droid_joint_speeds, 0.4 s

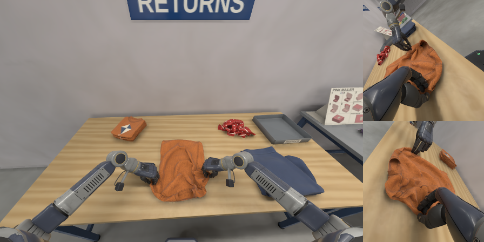R joints 67 49 -99 93 72 -56 -42, 437 -150 842, 0 1 -100, 43 90 0, 5, tips 15 35 124, 24 54 126, 6 55 126, -10 40 66, -21 39 60. L joints 68 47 -95 92 80 -70 -65, 399 158 848, -1 0 -100, -8 100 0, 7, tips 15 -34 124, 24 -59 125, 6 -55 125, -10 -40 66, -22 -39 60. Torso joints 636. Base. Head 0 40. Camera 118 0 1506, 76 0 -65, 0 -100 0

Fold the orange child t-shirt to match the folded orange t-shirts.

[0.02, 0.00, -0.01, 0.01, 0.00, 0.00, -0.01, 1.00, 0.001, 0.015, 0.001, 0.000, -0.011, -0.002, 0.000, -0.015, -0.002, 0.000, 0.000, 0.000, 0.000, 0.000, 0.000, 0.01, 0.00, 0.00, 0.00, 0.00, -0.01, 0.00, 1.00, 0.000, -0.012, 0.000, 0.000, 0.015, 0.001, 0.000, 0.016, 0.000, 0.000, 0.000, 0.000, 0.000, 0.000, 0.000, 0.000, 0.000, 0.000, 0.000, 0.00, 0.00]
